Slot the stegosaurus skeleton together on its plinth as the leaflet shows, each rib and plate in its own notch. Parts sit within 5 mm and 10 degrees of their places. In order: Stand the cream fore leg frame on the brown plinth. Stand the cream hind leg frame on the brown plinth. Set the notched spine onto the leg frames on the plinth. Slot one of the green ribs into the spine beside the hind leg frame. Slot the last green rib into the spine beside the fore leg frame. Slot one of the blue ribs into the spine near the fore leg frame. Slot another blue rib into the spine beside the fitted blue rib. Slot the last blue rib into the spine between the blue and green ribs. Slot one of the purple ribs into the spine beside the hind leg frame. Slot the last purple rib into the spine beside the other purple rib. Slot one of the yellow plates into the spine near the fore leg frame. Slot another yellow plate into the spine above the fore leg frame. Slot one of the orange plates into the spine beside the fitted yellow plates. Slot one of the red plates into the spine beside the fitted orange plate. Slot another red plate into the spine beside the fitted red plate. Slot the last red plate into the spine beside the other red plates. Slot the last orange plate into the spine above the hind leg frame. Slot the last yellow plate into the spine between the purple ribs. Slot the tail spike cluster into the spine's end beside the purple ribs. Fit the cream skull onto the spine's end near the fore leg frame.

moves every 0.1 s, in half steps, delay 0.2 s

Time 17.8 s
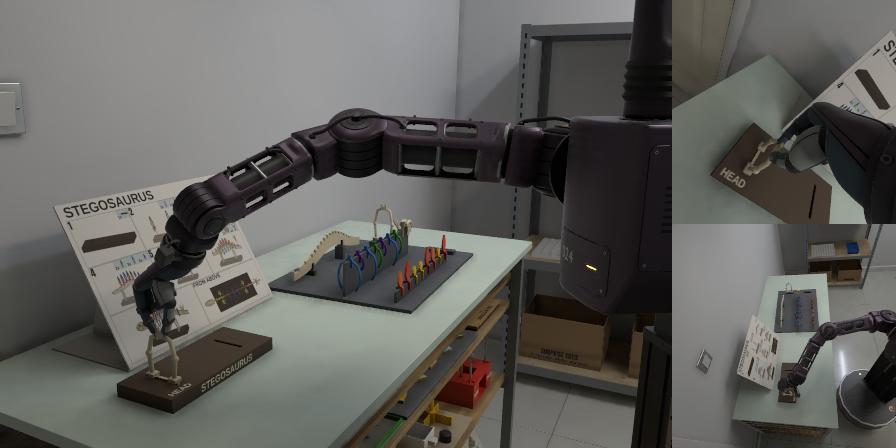C513 R432594476508600496412509547005t513527604i513551605m506538553r492535547l482535543e507527498

Rt500497500i500503500r500499500
Rt500496500i500505500
Rt500494500i500507500m500500502r500499502l500500502
Rt500496500m500498506r500499505l500498504
Rm500499507r500500504l500499503
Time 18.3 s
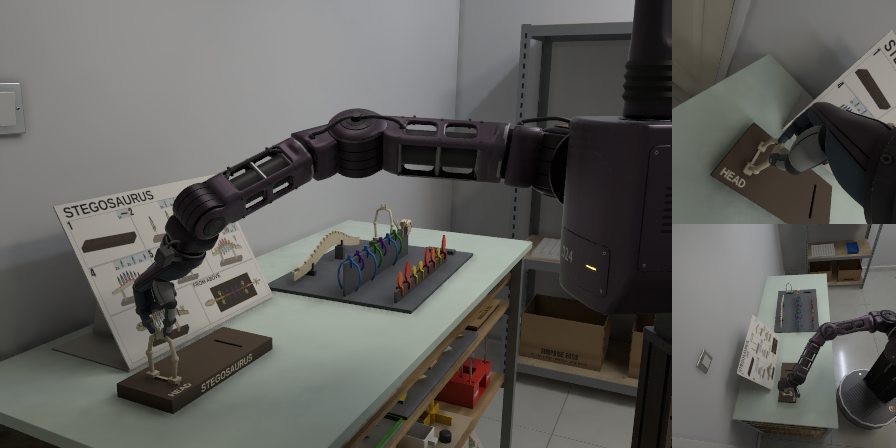C513 R432594476508600496412509547009t513524604i513554605m506538553r492535547l482535543e507527498

Rm500499506r500500503l501498504
R502494499m500500504r500500502l501499503
R502490499m500500503
R502476499r500500502
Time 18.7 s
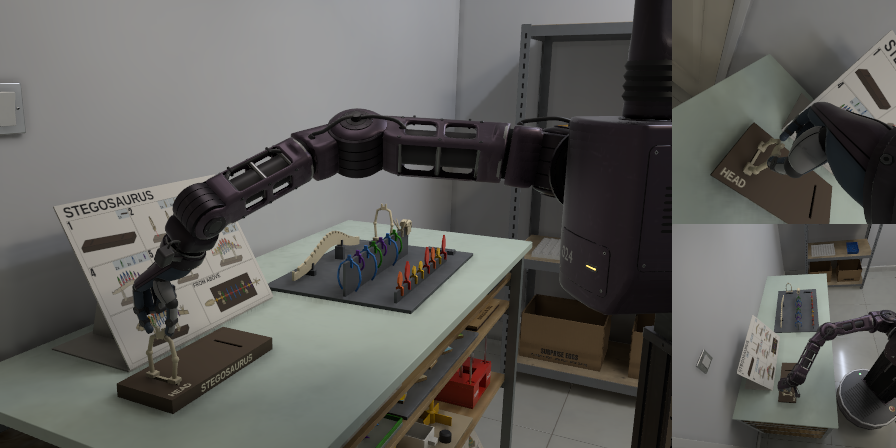C513 R432594476508600496412509547015t513520604i513559605m506536560r492534552l482533548e507527498

R502460499l500500501
R499442510499496502500r500500502
R496434526501488502500
R492440554501478502500e518470543
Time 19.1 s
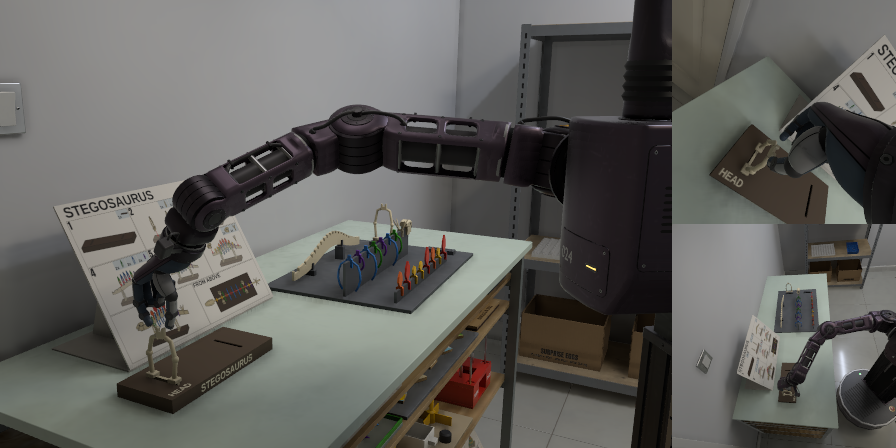C513 R431589476508600496412509547015t513520604i513559605m506536562r492534554l482533549e507523499

R489454576501470504500
R487468590502466507500
R487476592502466507500
R487484576503472505500
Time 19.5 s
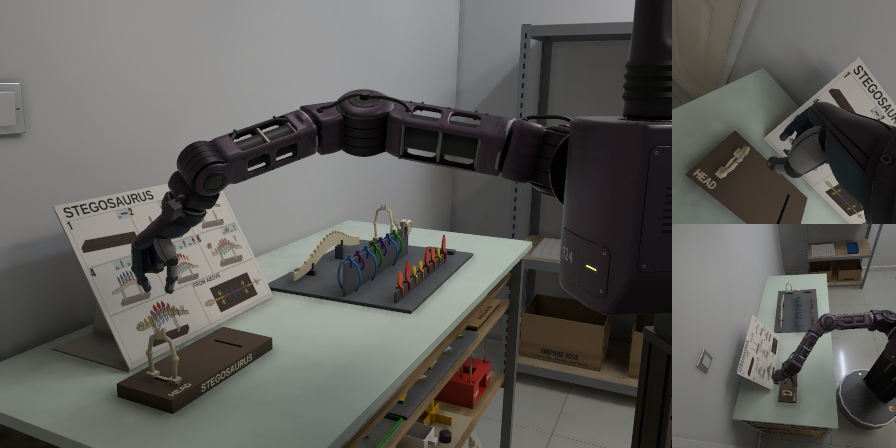C513 R429578488506600497406506533015t513520604i513559605m506536562r492534555l482533550e511520510

R492490554501478504500
R498494529501486502500
R500496515
hold
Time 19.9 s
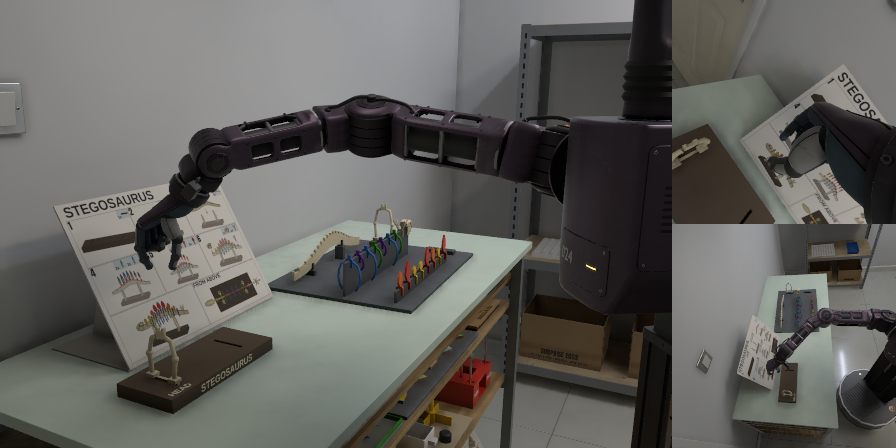C513 R427576502503600499401503515015t513520604i513559605m506536562r492534555l482533550e514522516

R502498501
hold
hold
hold
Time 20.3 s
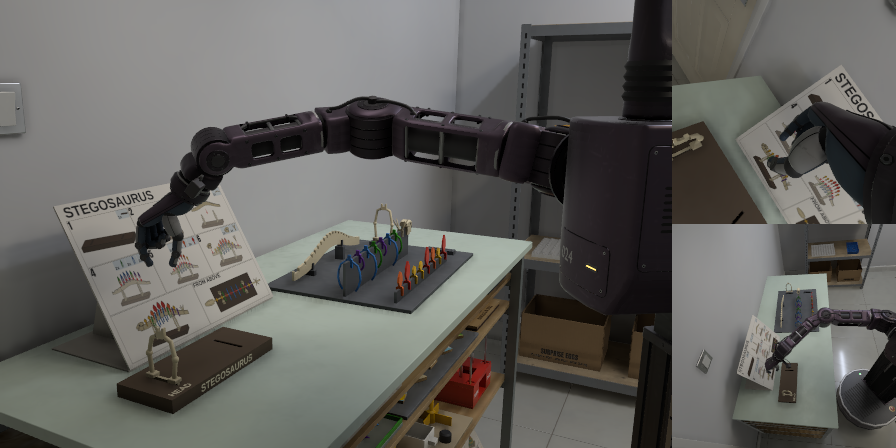C513 R427575503503600500401503514015t513520604i513559605m506536562r492534555l482533550e514522516

B500499499
B498494497
B495487493
B491479488
B489473484
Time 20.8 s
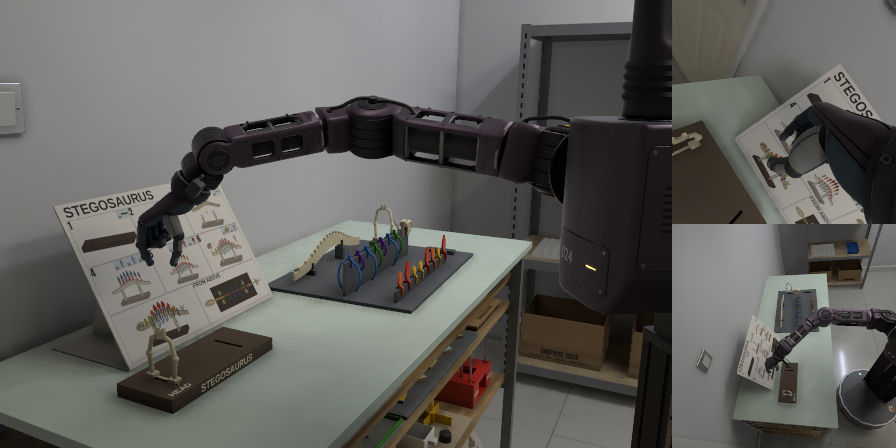C513 R427575504503600500401503514015t513520604i513559605m506536562r492534555l482533550e514522517

B486466480
B484460477
R501500498500498500500 B481454474
B479449471
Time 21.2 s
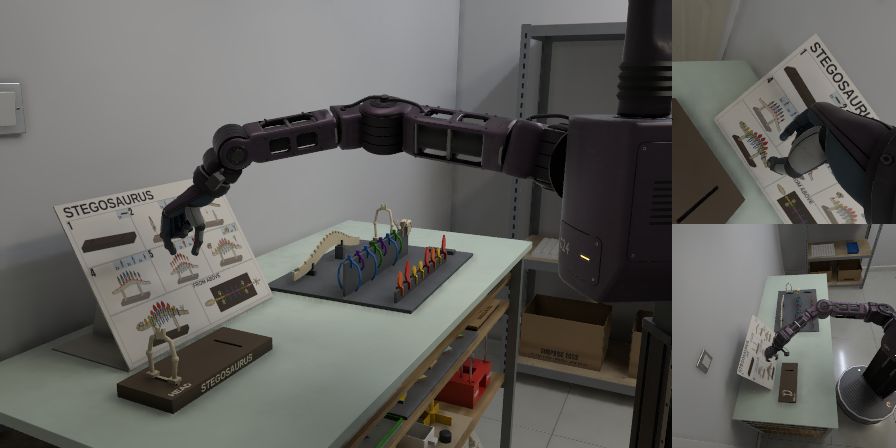C513 R433575524502600500402503518015t513520604i513559605m506536562r492534555l482533550e521522533

B477445468
B475442465
B474440464
B474437463
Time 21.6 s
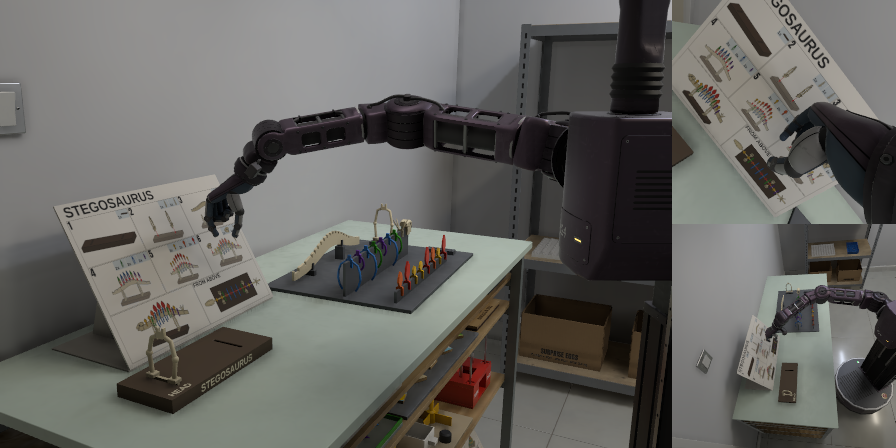C513 R450576564503600499404503527015t513520604i513559605m506536562r492534555l482533550e541522569

B473436463
B473436463
B473437463
B474438464
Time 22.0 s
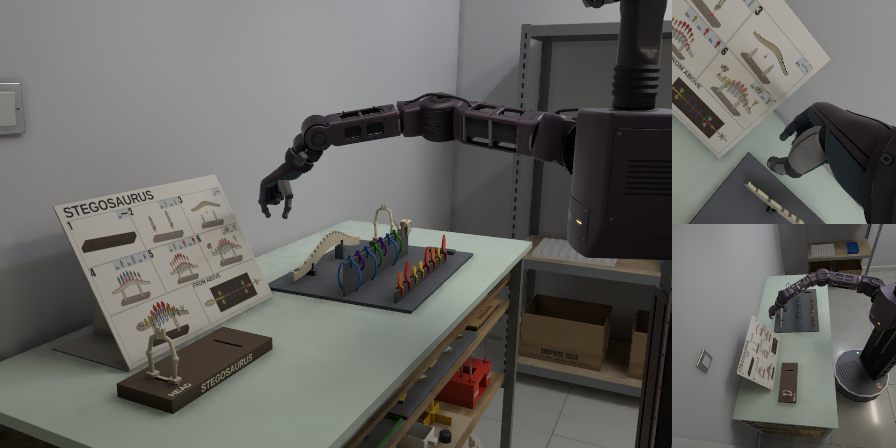C513 R469576602502600499407503536015t513520604i513559605m506536562r492534555l482533550e558522594

B475442466
R502498494 B477445468
B478448470
B481453473
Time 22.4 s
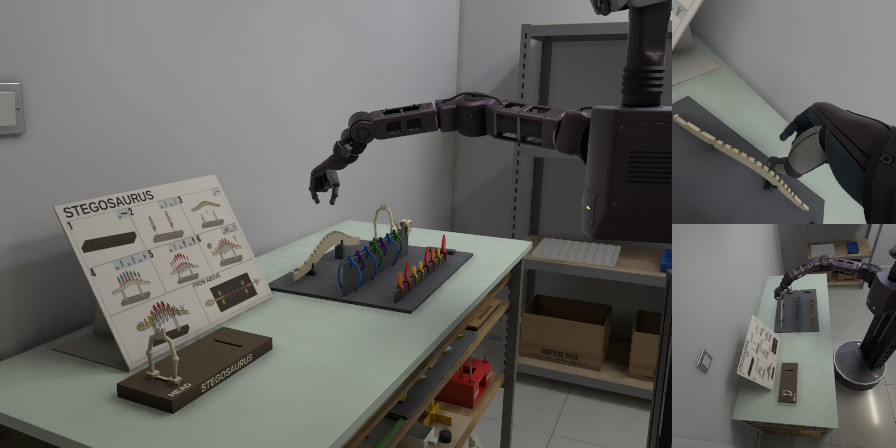C513 R499576646502600499412503546015t513520604i513559605m506536562r492534555l482533550e588522631

B483459476
B485464479
B488471483
B491478487
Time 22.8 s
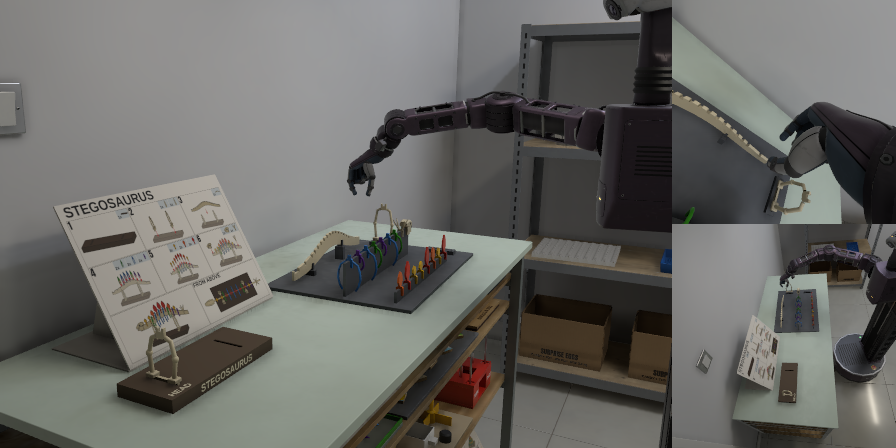C513 R521576673502600498415503553015t513520604i513559605m506536562r492534555l482533550e608522650

B495486491
B497493496
hold
hold
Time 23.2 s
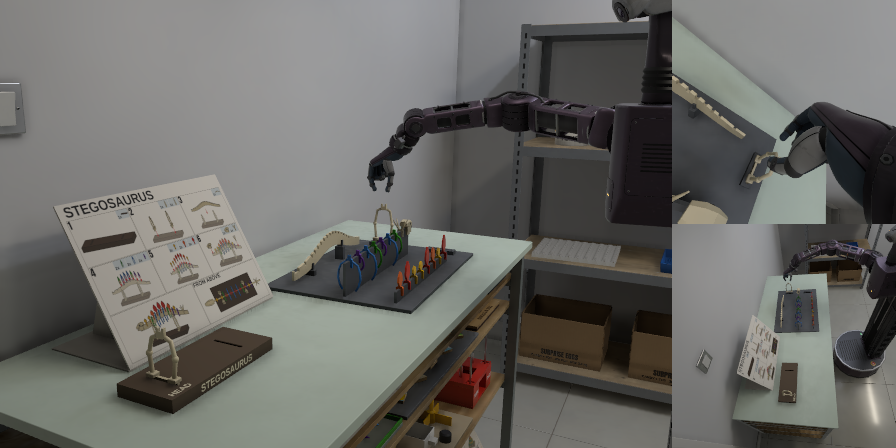C513 R532576684502600498417503556015t513520604i513559605m506536562r492534555l482533550e615522656

hold
hold
R504498501
R503498503500498500500
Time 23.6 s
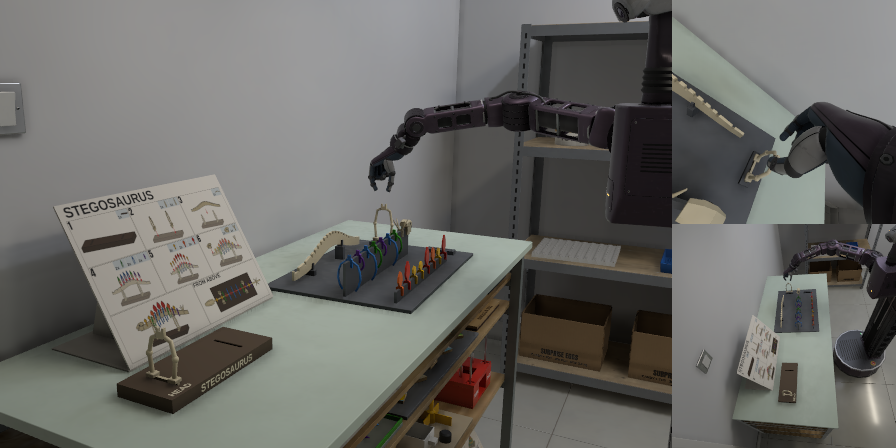C513 R532576684502600499417503556015t513520604i513559605m506536562r492534555l482533550e616522656

R505496512501492502500
R508500521501486502500
R510510530501484502500
R510520530503484503500
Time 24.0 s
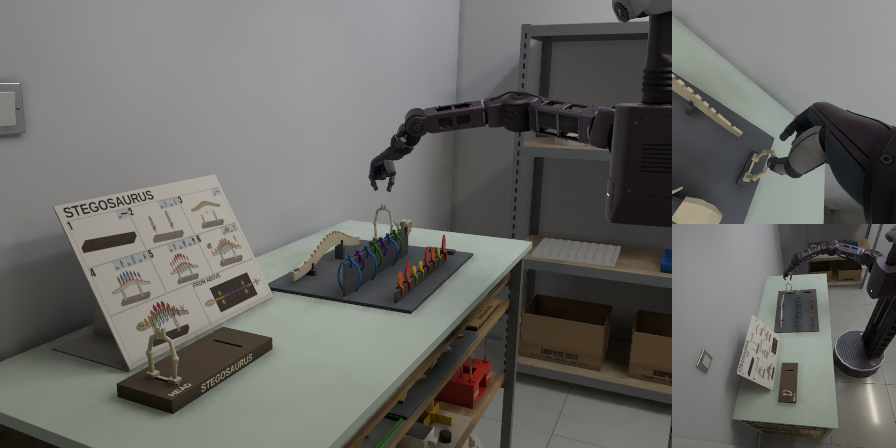C513 R532575685502600499416502554015t513520604i513559605m506536562r492534555l482533550e616523657

R506526521
R504526507501494502500
R502522499
R501514496
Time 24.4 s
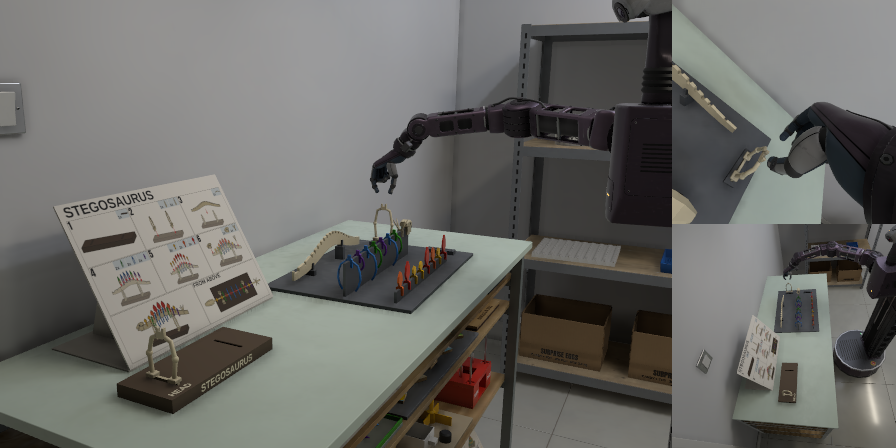C513 R534580692500600500411500546015t513520604i513559605m506536562r492534555l482533550e617528658

R501506498
R501502498
hold
hold
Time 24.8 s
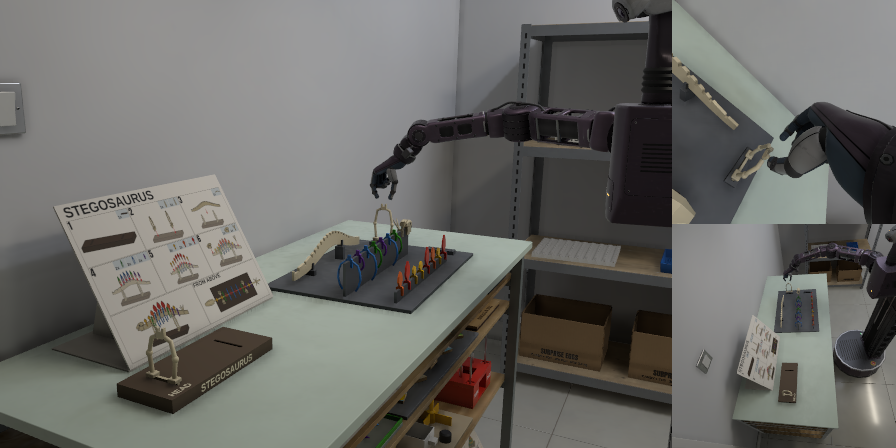C513 R533582691500600500411500545015t513520604i513559605m506536562r492534555l482533550e617529658

hold
R502504494
R502512494
R502522494
R501526496
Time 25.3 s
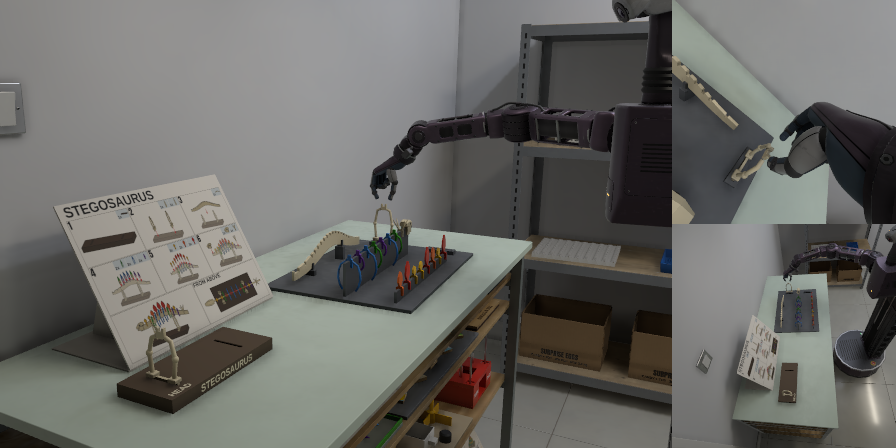C513 R533583691500600500411500545015t513520604i513559605m506536562r492534555l482533550e617530658

R501520496
hold
R501500496
hold
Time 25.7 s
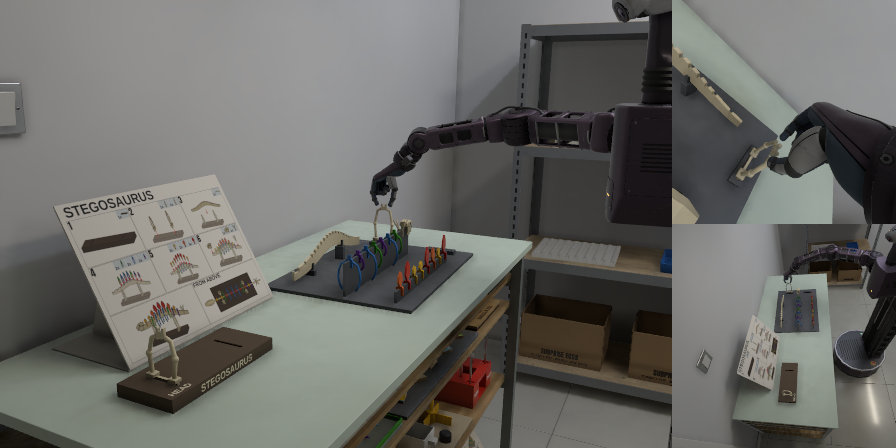C513 R533588691500600500411500545015t513520604i513559605m506536562r492534555l482533550e617532658

Rt500505500i500497500
hold
hold
Rt500504500i500497500
Rt500503500i500497500
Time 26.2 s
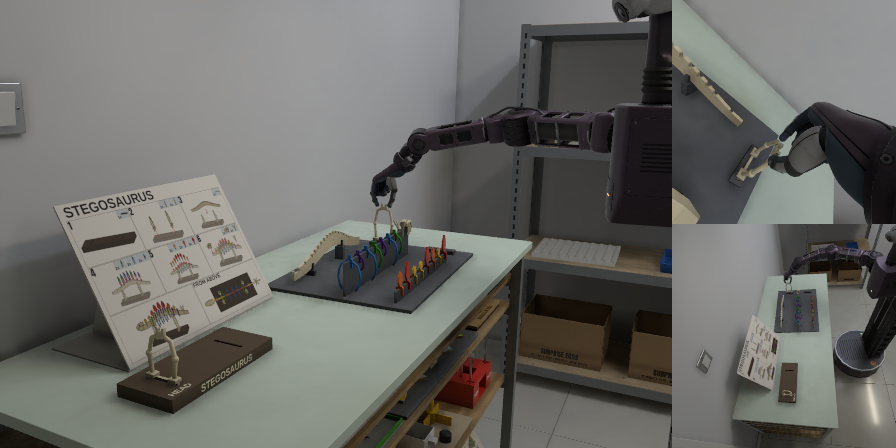C513 R533588691500600500411500545011t513523604i513558605m506536562r492534555l482533550e616532658

Rt500504500i500497500
Rt500504500i500497500
Rt500504500i500497500
Rt500501500i500499500
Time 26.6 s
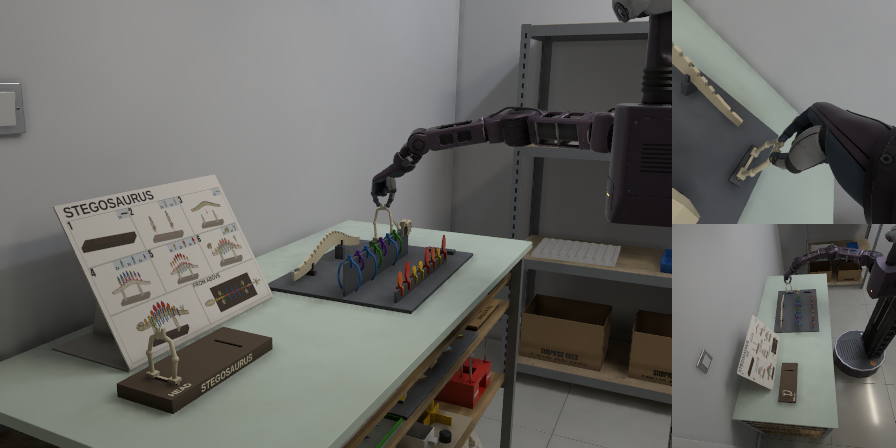C513 R533588691500600500411500545006t513527604i513554605m506536562r492534555l482533550e616532658

Rt500505498i500495498m500500499r500500499l500500499
R501500498t500510496i501490497m500500497r500500497l500500498
Ri501491497l501500498
Rt501510497i502491498m500500497l501500498
Rm500500497r500500498l501501498
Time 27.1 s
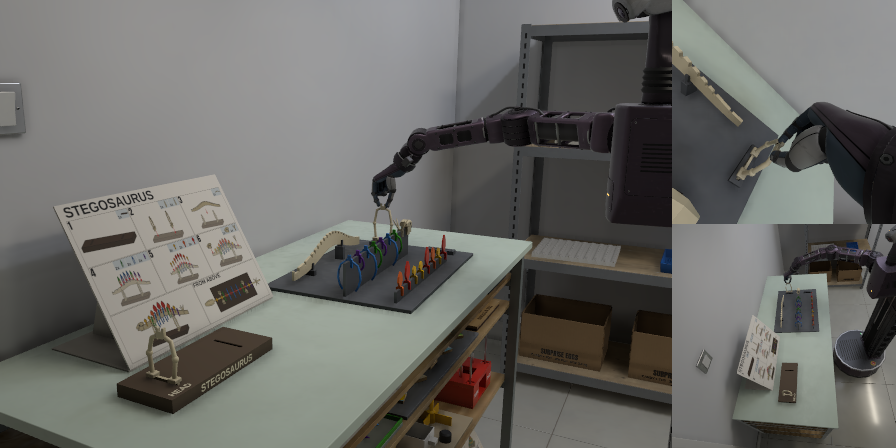C513 R533588691500600500411500545004t513529604i513553605m506536561r492534554l482533549e616532658

Rr500500498l500500498
Rt501509497m500500497r499500498l500500498
Rr499500498l500500498
hold
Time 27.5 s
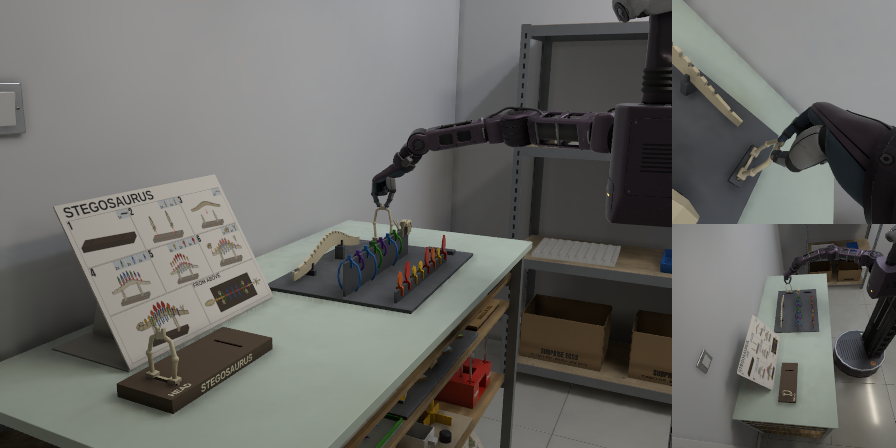C513 R533588691500600500411500545003t513529604i514553605m506536557r492534551l483533546e616532658

R501494496m500500498r500501498l500501498
R501488496
R502470499
R503450497i501490497m500501499r500501499l500501499
R502422488e508452502
